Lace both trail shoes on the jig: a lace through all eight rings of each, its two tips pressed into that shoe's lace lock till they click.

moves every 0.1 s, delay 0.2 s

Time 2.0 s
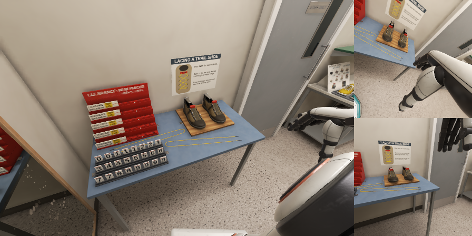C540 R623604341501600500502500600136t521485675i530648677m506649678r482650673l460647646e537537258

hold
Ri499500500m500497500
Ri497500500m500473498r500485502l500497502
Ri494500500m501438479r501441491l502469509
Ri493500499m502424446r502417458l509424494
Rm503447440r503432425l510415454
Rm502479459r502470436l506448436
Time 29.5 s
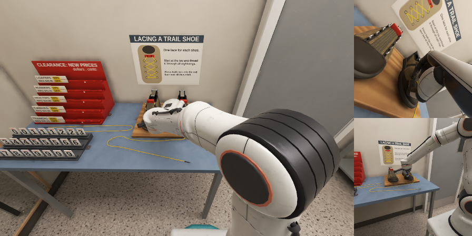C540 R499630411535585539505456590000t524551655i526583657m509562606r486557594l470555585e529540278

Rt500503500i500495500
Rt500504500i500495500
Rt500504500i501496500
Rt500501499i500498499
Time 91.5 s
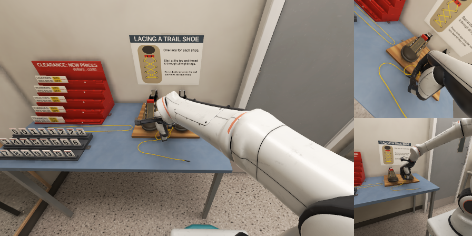C540 R483628374498600500485500599000t525557655i527575657m510564589r486561579l469560572e542537255

R502485509501534502500
R502486512502538503500
R502488514502542504500
R501492516503545506500
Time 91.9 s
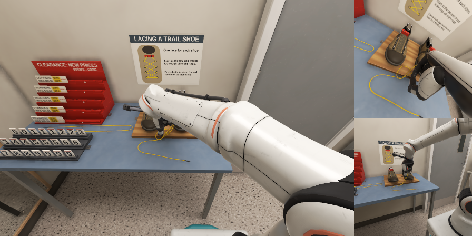C540 R483622378494600504534499594000t525557655i527575657m510564589r486561579l469560572e539537261

R501495518504546508500
R501497519504547509500
R501498520504548510500
R501499521503547512500
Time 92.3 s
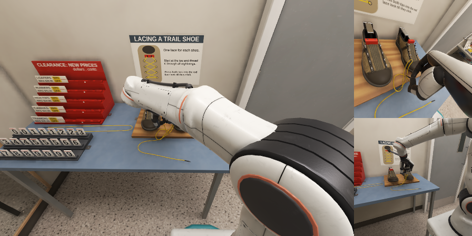C540 R483619387486598517587504550000t525557655i527575657m510564589r486561579l469560572e528539275

R501499522501546514500
R501498521499545517500
R501497522499545519500
R502497522498543521500
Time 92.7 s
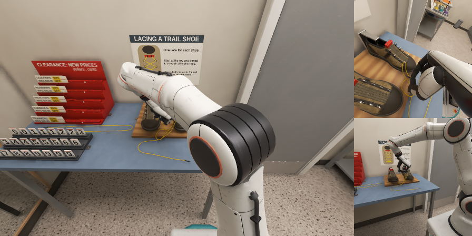C540 R483618397482593531595525482000t525557655i527575657m510564589r486561579l469560572e519546292

R502498522497542524500
R502497521498541525500
R502496521498540524500
R506494516498534521500
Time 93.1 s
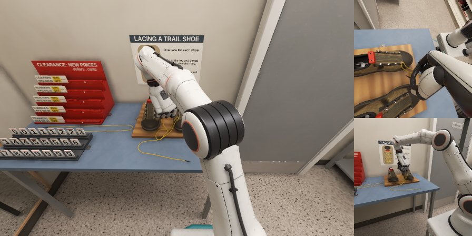C540 R483617407476587543551549429000t525557655i527575657m510564589r486561579l469560572e519554306

R512494511499528516500
R519492506499521512500
R525491500499514507500
R534489496498512504500
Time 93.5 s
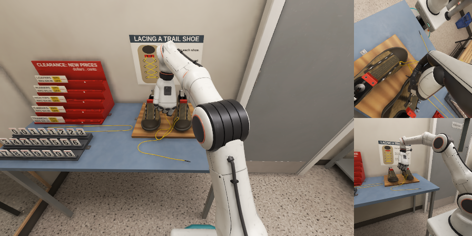C540 R487615413478583551504554416000t525557655i527575657m510564589r486561579l469560572e525554309

R539489494498510502500
R536495495497510500500
R524506497497509499500
R513520499497509499500
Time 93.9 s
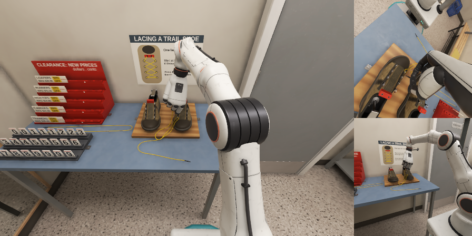C540 R502611412483584552488551415000t525557655i527575657m510564589r486561579l469560572e531551306

R505531500497509500500
R501531502497507500500
R501523503498505500500
R501512507500503500500
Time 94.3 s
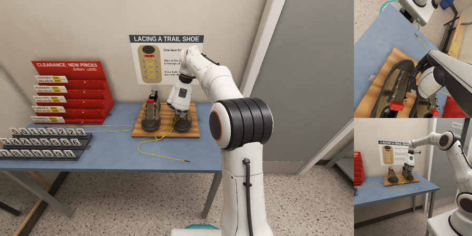C540 R506623412490586550477547415000t525557655i527575657m510564589r486561579l469560572e532552308

R501503514
R501498514
R501498506500500500500
hold
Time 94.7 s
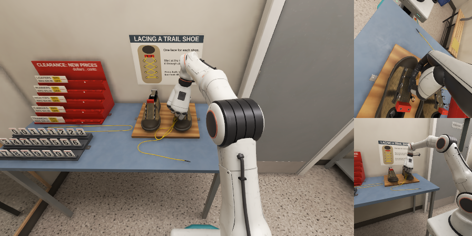C540 R506626417492586550475546415000t525557655i527575657m510564589r486561579l469560572e532556313

hold
hold
hold
R501499499
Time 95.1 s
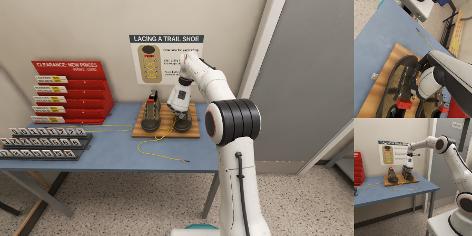C540 R506626417492586550475547415000t525557655i527575657m510564589r486561579l469560572e532556313

R503500499
R505500499
R507500499
hold
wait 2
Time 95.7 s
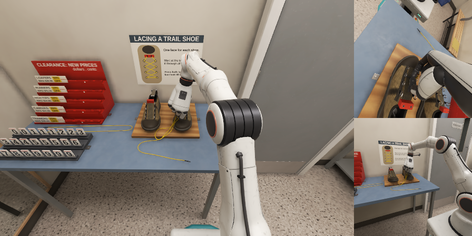C540 R508626418492586550475547415000t525557655i527575657m510564589r486561579l469560572e533556313

R505500498
R508501498
R506500498
R502499499
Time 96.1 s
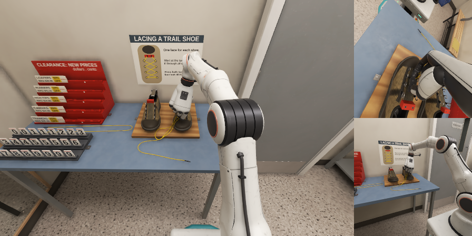C540 R510627417492586550475547415000t525557655i527575657m510564589r486561579l469560572e533555312

hold
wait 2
R505499498
R508500498
R507500499
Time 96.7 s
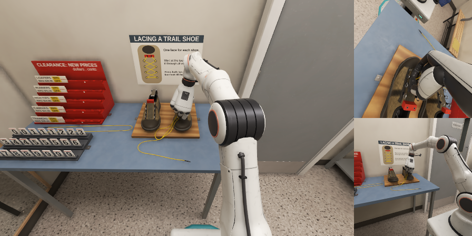C540 R510627417492586550475547415000t525557655i527575657m510564589r486561579l469560572e534555312

hold
hold
Rt503518489i504483489m500500501r499500501l501499501
Rt501508494i501494494m500500503r499500504l501498505
Rt501495499i500506498m499498509r500497511l501497509
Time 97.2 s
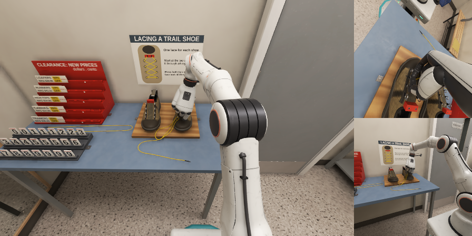C540 R512627417492586550475547415000t524557655i527575657m510564589r486561579l469560572e534555312

Rt500491501i499510500m499498514r500497512l501498507
Rt501489501i499510501
Rt502490501m500500507r500499504l500500502
Rt502492501i499501500l500500502
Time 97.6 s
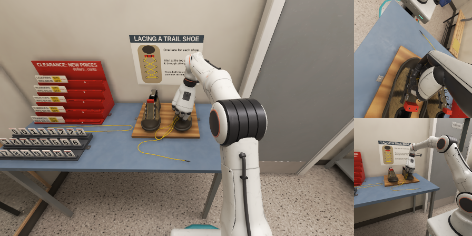C540 R512627417492586550475547415000t523554654i526582656m509562601r486558591l469556580e534555312

R502500500t502493502l500500502
R501497499t502494503i500499500r500500501l501500502
R499491498
R497488497t502496502l501499501
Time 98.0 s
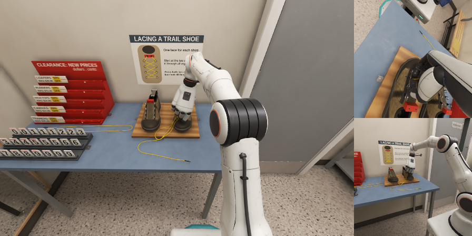C540 R512627417492586550475547415004t524548653i525586657m509562605r486557593l469556583e534554311

R494489496t500501500l500499501
R495492497t499504499
R498496498
Rt499503500
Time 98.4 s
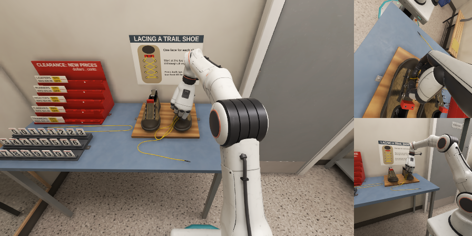C540 R510623416492586550475547415007t525544655i525585657m509562605r486557594l470555584e533554311

hold
Rt500501500
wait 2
R511501500500491508500
R521504501500482515500
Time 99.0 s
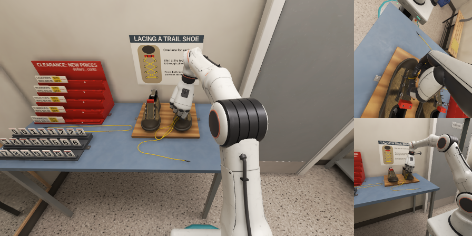C540 R510622415492586550475547415003t524549655i525585657m509562605r486557594l469555584e533554311

R525506502500480516500
R518507503500484513500
R509510504500491507500
R501512504
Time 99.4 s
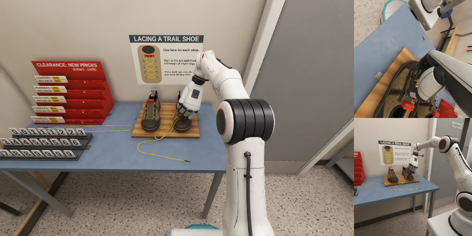C540 R516624416465582544487543410003t524549655i525585657m509562605r486557594l469555584e540557315

R498507502
hold
R501499499500500500500
hold
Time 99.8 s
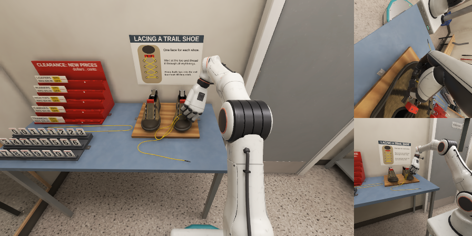C540 R516628417459581542491542410003t524549655i525585657m509562605r486557594l469555584e541559317

hold
hold
R501500498t500504500i500495500
R501501497
R501501498t500504500i501495500
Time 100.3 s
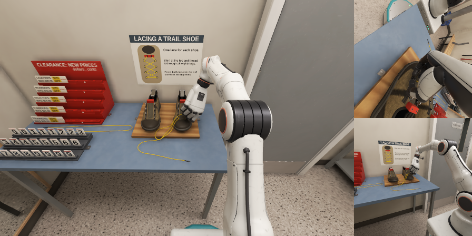C540 R517628417459581542491542410002t524549655i525584657m509562605r486557594l469555584e541559317

Rt500504500i501495500
Ri501495500
Rt500504500i500495500
Rt500504500i500496500
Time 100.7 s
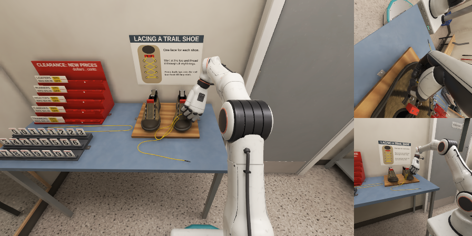C540 R517629417459581542491542410000t524555655i527578657m509562605r486557594l469555584e541558317

Rt500504500
Rt500502498i500496498r500500499
Rt500503497i501495497m500500496r500500496l501501497
Rl501501496
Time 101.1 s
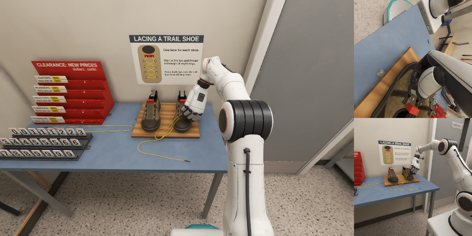C540 R517629417459581542491542410000t524558655i526575658m509562605r486557594l469555584e541558317

Rm500500496r500500496
Rm500500497r500501497l500500498
Rm500500497r500501497l500500498
hold
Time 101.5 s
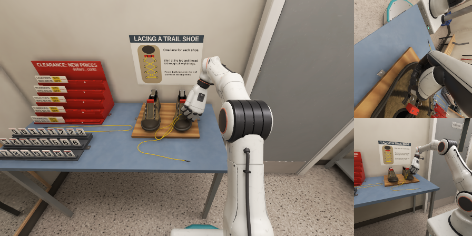C540 R517629417459581542491542410000t524557654i527574657m509562600r486557589l470556580e541558317

R501498498
hold
hold
R506498499501500490500
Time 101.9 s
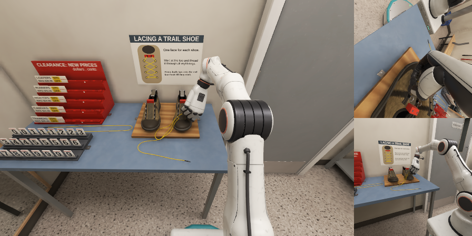C540 R517629417459581542491542410000t524557654i527574657m509562598r486558587l469556579e541558316

R512498500502500480500
R512497500503500478500
R511498500502500482500
R506499500501500489500
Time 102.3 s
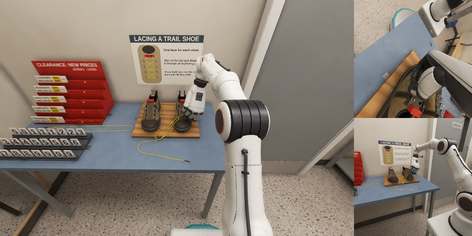C540 R522629417478587544500545411000t524557654i527574657m509562598r486558587l469556579e537557315

R502500500
hold
hold
hold
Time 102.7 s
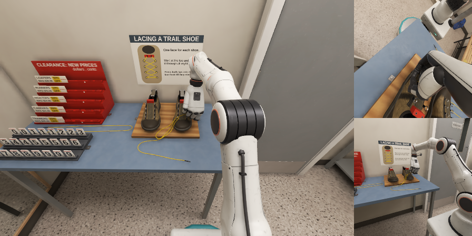C540 R523629418486588545505546411000t524557654i527574657m509562598r486558587l469556579e535557315

hold
R506498487500510502500
R511496475500521505500
R515494466500526507500
R517496462499529508500
R518499462497527507500
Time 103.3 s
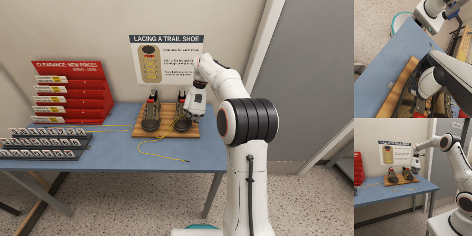C540 R528628409493587548479546414000t524557654i527574657m509562598r486558587l469556579e539550305

R519503464494522506500
R521508464490516505500
R522512464487512504500
R523514465486510504500
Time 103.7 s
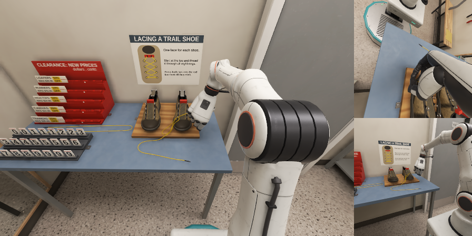C540 R536630393501591542446536424000t524557654i527574657m509562598r486558587l469556579e543543292

R524516465485510504500t501504499
R525516466485508503500
R525516468485506502500
R524516473485504501500
